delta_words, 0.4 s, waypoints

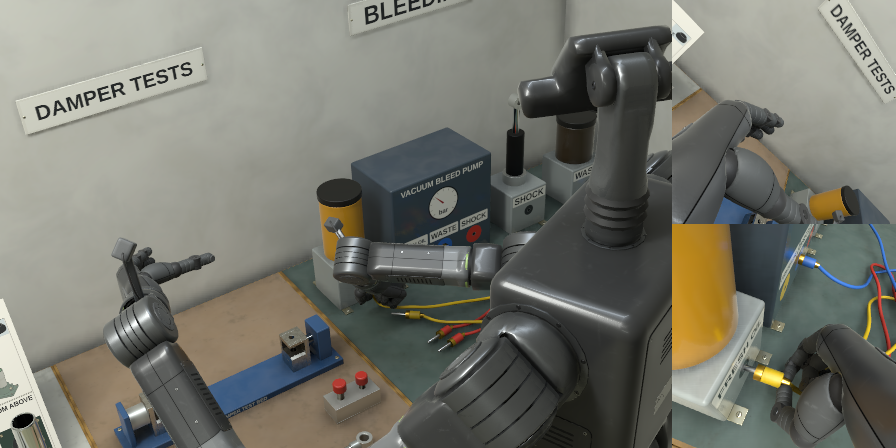R -20 1090 1392, -30 91 28, 85 12 51, 0, tips 17 38 105, 19 55 107, 6 44 65, -10 40 58, -21 40 53. L -299 737 1072, 49 17 86, 87 -21 -45, 96, tips 15 12 123, 21 -106 124, 4 -106 125, -13 -107 122, -28 -104 102. Base. Camera 1124, -5 54 84, 100 8 0

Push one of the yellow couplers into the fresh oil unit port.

R left 6 up 4 away 10 tipaway 0 open 1t504525480i506475479m500501498r500501498l500502498 L right 0 tipaway 0 B500500500
